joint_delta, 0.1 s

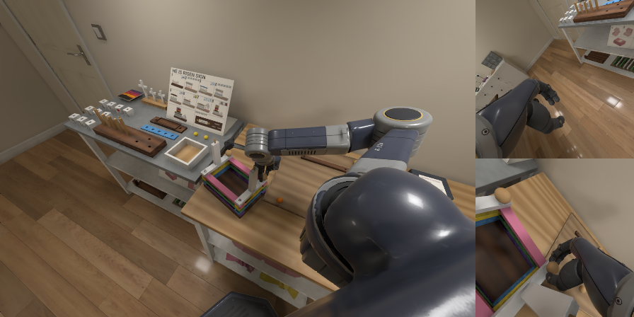R joints 72 90 -105 114 57 -89 103, 390 -361 122, -18 6 -98, 50 -85 -15, 22, tips 16 28 124, 24 64 125, 7 66 126, -10 42 57, -22 41 51. L joints 87 56 -49 118 58 -102 12, 386 410 251, 0 0 -100, -99 -17 0, 32, tips 15 -23 124, 23 -70 125, 7 -70 125, -10 -40 66, -22 -39 59. Torso joints 609. Base. Head -34 46. Camera 100 -45 651, 57 -39 -72, -56 -83 0

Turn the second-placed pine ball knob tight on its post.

R434490517424591388722485t500506498i499496499m499492497r499501499l500500500 L502499500501500500499501t500500500i500500500m500500500r500500500l501500499 B500500500
